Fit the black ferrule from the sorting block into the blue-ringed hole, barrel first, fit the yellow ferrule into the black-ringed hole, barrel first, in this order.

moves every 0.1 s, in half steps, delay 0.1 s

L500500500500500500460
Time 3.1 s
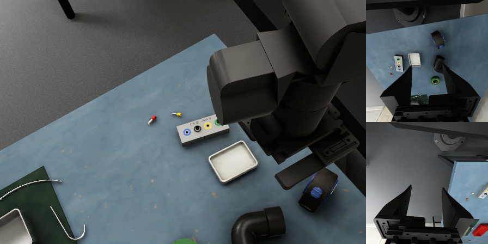C561 R480614425501600501543501410075 L534613304500600500543500410075

L491506506500506500460
L474516515500516500460
L458526524500526502467
L447534531498534502500
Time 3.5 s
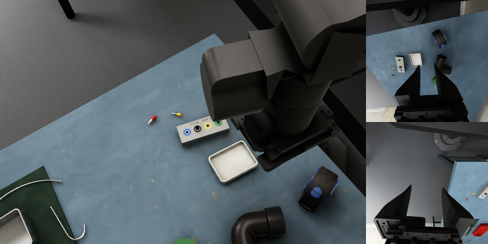C561 R480614425501600501543501410075 L531615305500600500538500407033

L443536533498538502500
L442536536500540502500
L444536535501540504500
L446534535501540504500
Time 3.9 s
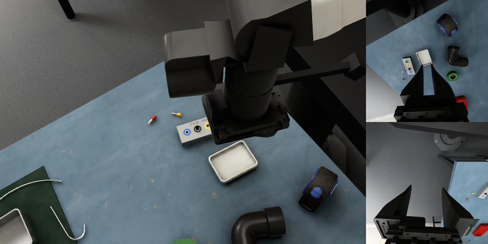C561 R480614426501600501543501410075 L521622312499600500514500401020

L449532534500540502500
L451532532500540502500
L453532531500540502500
L457532529502540502500
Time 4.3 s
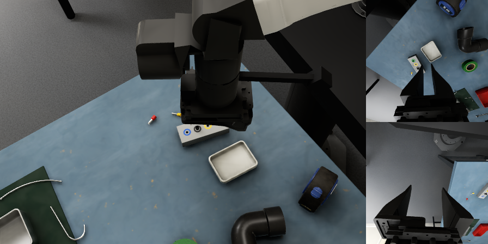C561 R480614425501600501543501410075 L512628317498600501489501401020

L458530526503540504500
L460528524503540504500
L462526524501540504500
L464526523500540502500
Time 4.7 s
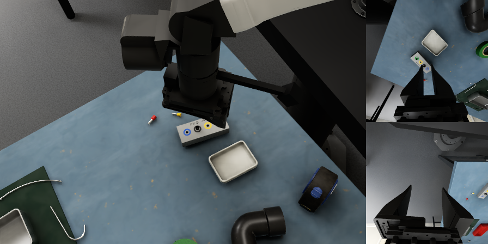C561 R480614425501600501543501410075 L505633322497600503464501407020

L468526522502540502500
L469526520502540502500
L471524518502540502500
L475522517503540504500
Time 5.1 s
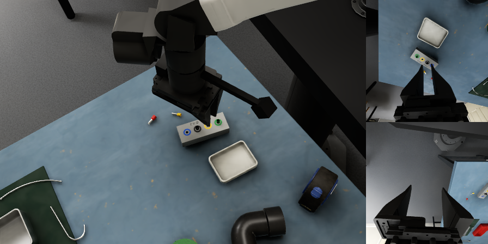C561 R480614426501600501543501410075 L500637326497600504441502419020

L476522515503540504500
L478520514503540504500
L484522513502540500500
L490522510504542499500
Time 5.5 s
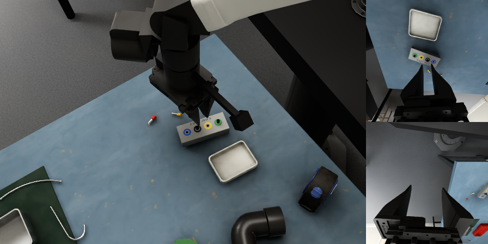C561 R480614425501600501543501410075 L496641328496600507422501437020

L491520508504538499500
L493516505502530500500
L497514505502524500500
L499512504502518500500
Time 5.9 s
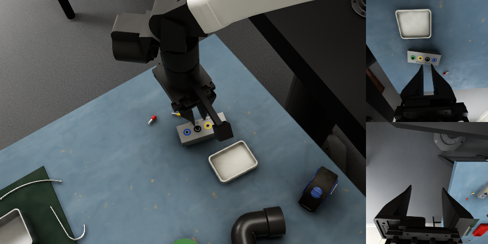C561 R480614425501600501543501410075 L494643329498600509410502456020

L501512504502512500500
L501510504
L501510504
L501506504500502500500
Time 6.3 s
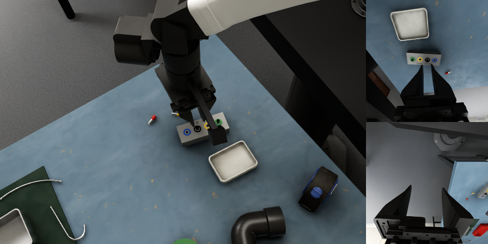C561 R480614425501600501543501410075 L494645329499600510408502461020

hold
hold
L500504502
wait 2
L499520506
L497534507502500500500
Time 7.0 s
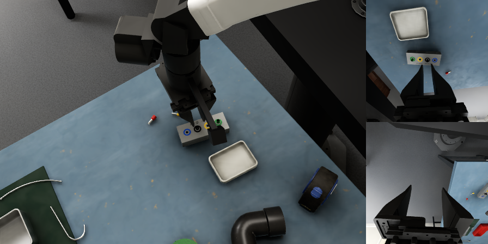C561 R480614425501600501543501410075 L494645329498600510408502462020

L499540506502498500500
L499536506
L500530502500500500500
L500524502
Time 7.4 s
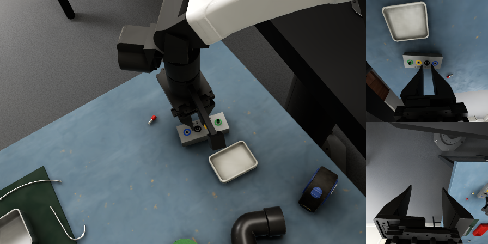C561 R480614425501600501543501410075 L493651330498599510408502461020

L502518502
hold
L503510504
hold
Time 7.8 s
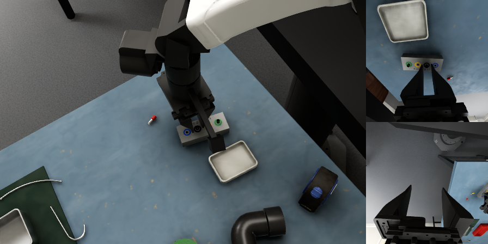C561 R480614425501600501543501410075 L493653330497599510408501461020

hold
hold
hold
L504508501500500498480
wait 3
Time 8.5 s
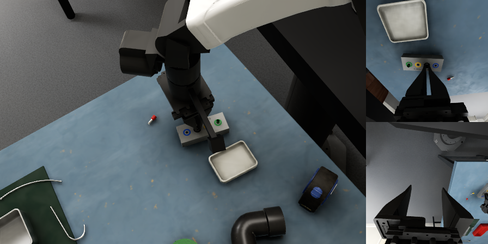C561 R480614425501600501543501410075 L493653330497599510408501461006

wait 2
L500492502502500500500
L498478502502500502500
L497468507
L497464505
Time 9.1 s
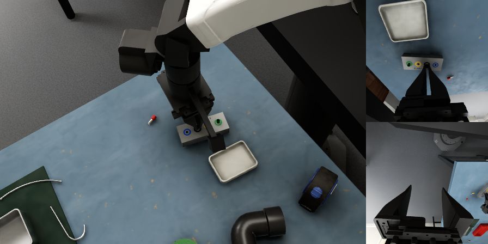C561 R480614425501600501543501410075 L493651330497599511408502461005

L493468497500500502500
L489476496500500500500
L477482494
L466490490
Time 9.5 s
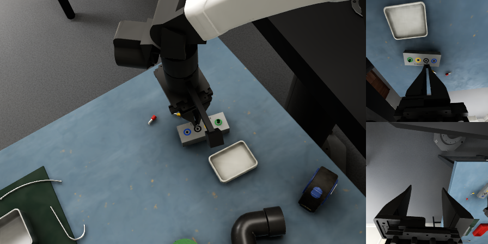C561 R480614426501600501543501410075 L492647329498599510408502461005

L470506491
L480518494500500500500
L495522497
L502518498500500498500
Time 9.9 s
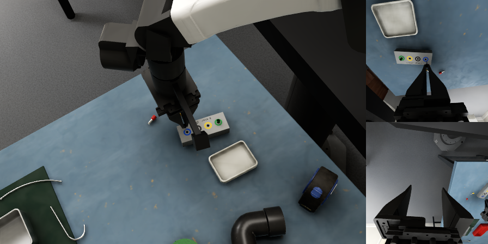C561 R480614425501600501543501410075 L487647328497599510408501461005

hold
hold
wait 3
L501502496500500500500
L501498496500500502500
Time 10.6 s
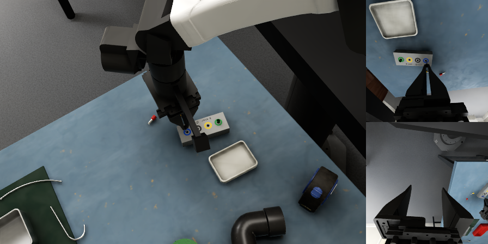C561 R480614425501600501543501410075 L487648328497599510408501461005

L503500495
L504500497
L504498497500500500500
L503496495
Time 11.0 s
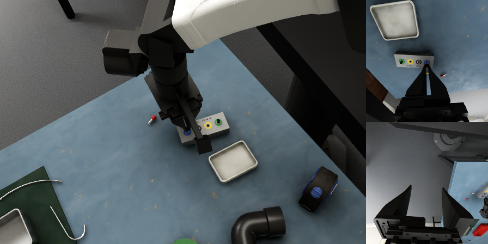C561 R480614425501600501543501410075 L488650328498599510408502461005

L504496497
L504498497
L501502496500500498500
L500506498
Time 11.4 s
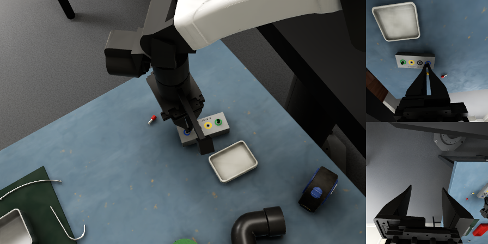C561 R480614425501600501543501410075 L489650328498599510408502461005

L498512500
L498516498
L497518496
hold
hold
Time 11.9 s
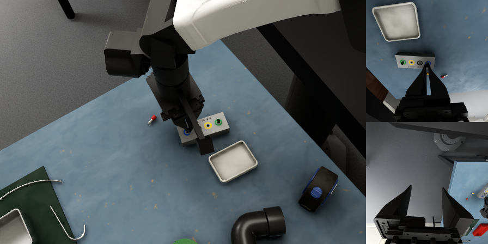C561 R480614425501600501543501410075 L489650328498599510408502461005

hold
hold
hold
hold
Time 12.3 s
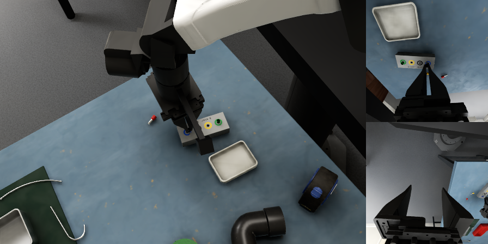C561 R480614425501600501543501410075 L489650328498599510408502461005

hold
hold
L498508502
L499502506500502498500
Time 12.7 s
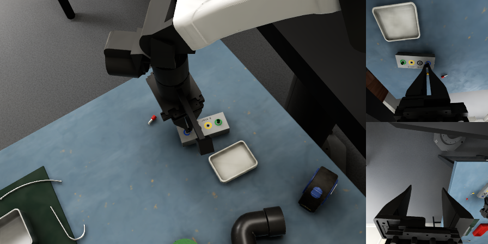C561 R480614425501600501543501410075 L489650328498599510408502461005

L499504504
L497504505
L495506505
L493506503
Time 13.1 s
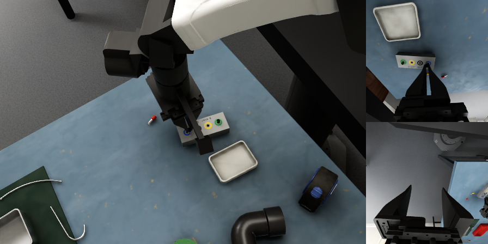C561 R480614425501600501543501410075 L489650328499600510408503461005

L493506503
L493506505
L497504505
L500504502500502502500
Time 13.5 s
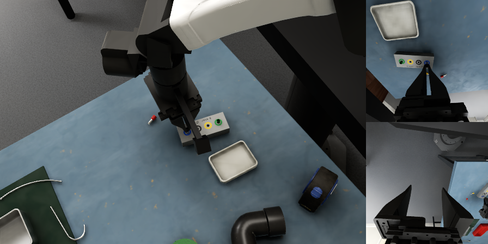C561 R480614425501600501543501410075 L488650329499599510408503461005

L504514501500502500500
L509524502
L508524500499500496500
L508526500
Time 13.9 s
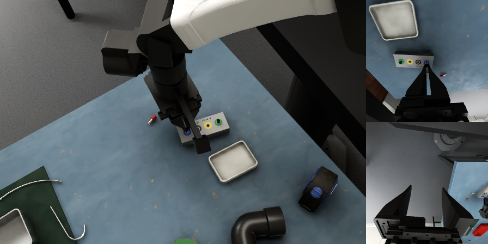C561 R480614426501600501543501410075 L488650329497599510408501462005

hold
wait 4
L503512504499502496500
L499502504500502498500
L497500505500502500500
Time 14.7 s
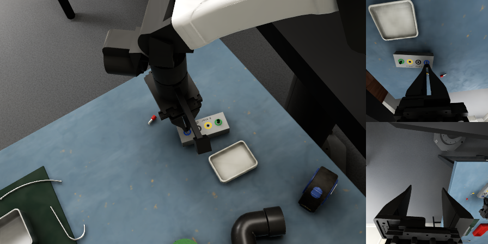C561 R480614425501600501543501410075 L488650329497599510408501462005

L498504502
L504506501500500500500
L509508502
L511506502
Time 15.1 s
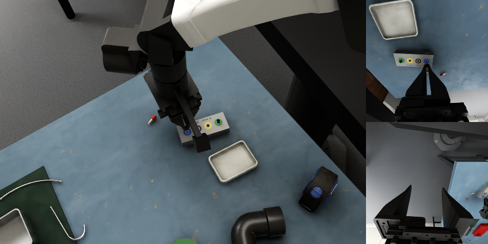C561 R480614425501600501543501410075 L488649329497599510408501462005

L510504500500500498500
L508508500
L504512501499500494500
L504518501
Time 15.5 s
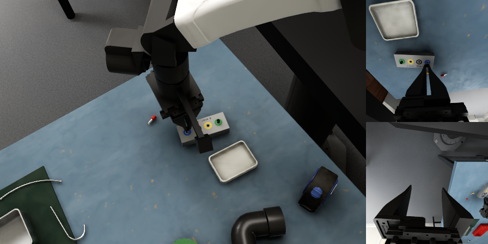C561 R480614425501600501543501410075 L488650329497599510408501462005

L503524504
hold
hold
L504524501
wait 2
L503510495500498500500
L502496487500498502500
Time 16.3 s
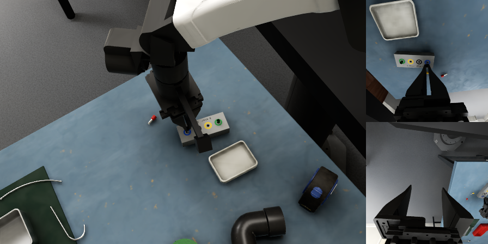C561 R480614425501600501543501410075 L488650329497600510408501462005

L504500491500498500500
L501506494500498498500
L497506496
L493506495
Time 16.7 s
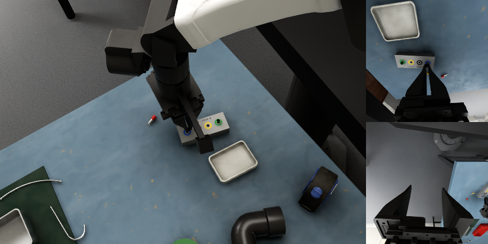C561 R480614425501600501543501410075 L489650328497600510408501461005

L491506496
L491506498
L498504498
L503504495
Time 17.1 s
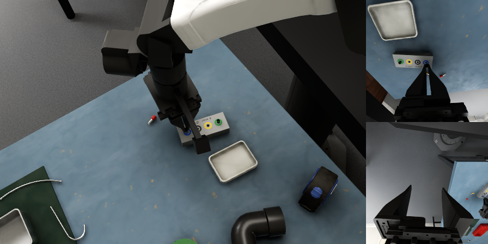C561 R480614425501600501543501410075 L487650328497600510408501461005

L507512493
L509522496
L509524496499500496500
hold
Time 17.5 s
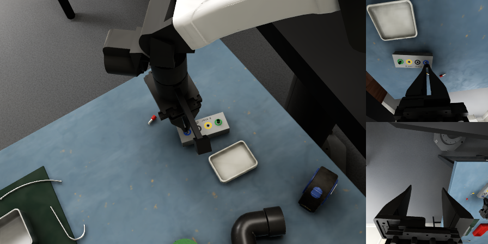C561 R480614425501600501543501410075 L487650328496599510408500461005

L509524494
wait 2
L505512503499502496500
L500502510500504498500
L499500506500502500500
L499502504
L505504503
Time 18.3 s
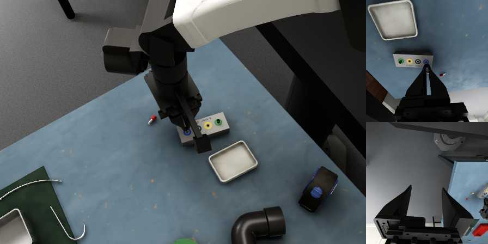C561 R480614425501600501543501410075 L488649329496599510408500462005

L509504502
L512502500
L512504500
L511508504499502496500
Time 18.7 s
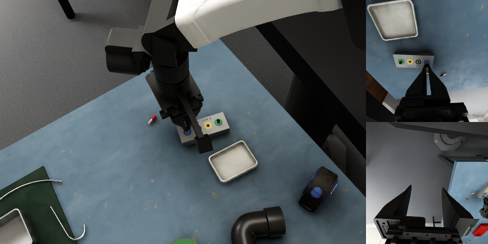C561 R480614425501600501543501410075 L488650329495599510408499462005

L505514503499502494500
L502518502
L502524502
hold
